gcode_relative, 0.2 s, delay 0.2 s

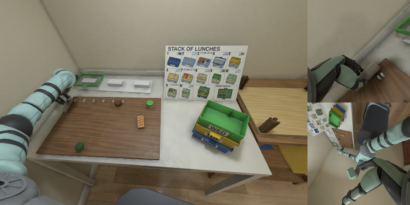R 139 -451 630, 38 83 41, -28 53 -80, 81, tips 13 -10 103, 18 89 104, 3 90 105. L 454 657 47, 0 0 -100, 29 -96 0, 18, tips 13 -24 104, 20 -55 105, 5 -55 105. Base. Head 16 42. Camera 135 23 570, 63 21 -75, 28 -96 -3

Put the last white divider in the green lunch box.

T2 G91 G1 X0.0 Y0.0 Z0.0 A0.0 B0.0 C0.0 S7.6
T2 M100 (thumb) 0.0 -1.0 0.0
T2 M100 (index) 0.0 2.1 0.1
T2 M100 (middle) 0.0 2.9 0.0
